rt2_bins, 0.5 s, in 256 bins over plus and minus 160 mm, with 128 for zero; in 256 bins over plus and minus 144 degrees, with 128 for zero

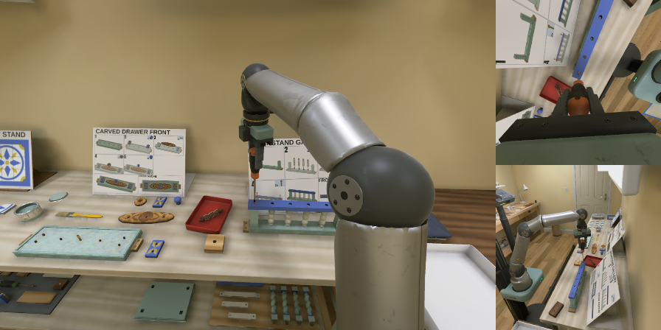R 536 151 286, 0 0 -100, -90 -44 0, 31. Camera 22 153 584, 86 3 -52, 4 -100 0

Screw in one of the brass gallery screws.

0 128 104 151 128 128 151 204
